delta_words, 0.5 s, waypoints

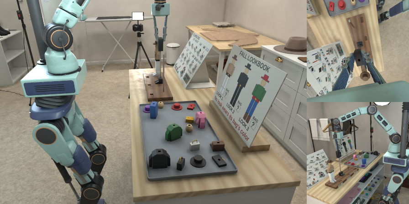R 36 275 1365, 1 100 0, -99 1 -11, 27. Base. Camera 586, -1 45 89, 100 2 0

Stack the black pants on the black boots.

R down 114 tipaway 0 close 9 B500500500
